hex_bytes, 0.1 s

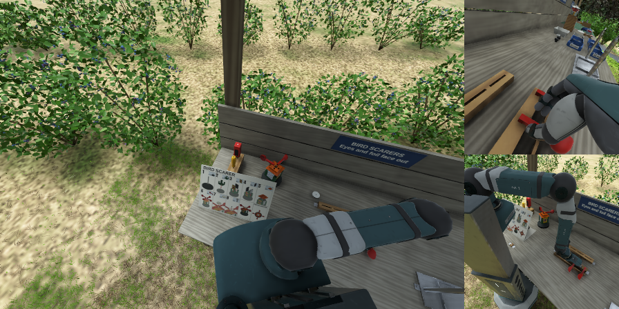R 675 981 193, 11 92 37, 95 1 -31, 26, tips 15 26 124, 21 67 126, 4 67 125. Base. Camera 1051, 0 80 60, 100 0 0

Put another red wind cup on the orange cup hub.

7D3803860800800800B97800800800800800800800800800800800800
